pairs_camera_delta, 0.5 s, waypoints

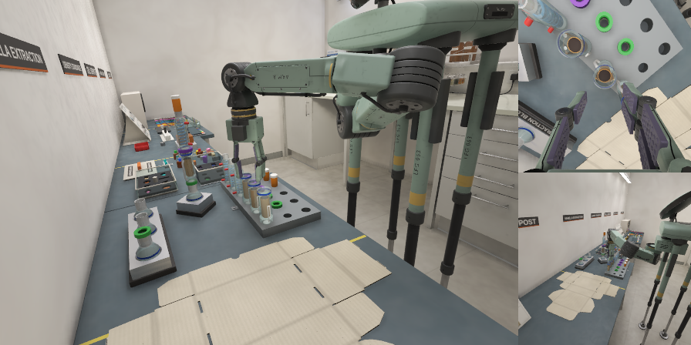R -26 -1 731, 8 93 35, 93 6 -37, 50. Base. Camera 1200, -8 -93 -36

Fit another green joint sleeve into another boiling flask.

position x=+71 y=+17 z=+56 rotation rx=+0.5 ry=+0.1 rz=-0.5 | base forward=+0 left=+0 turn_left=+0.0
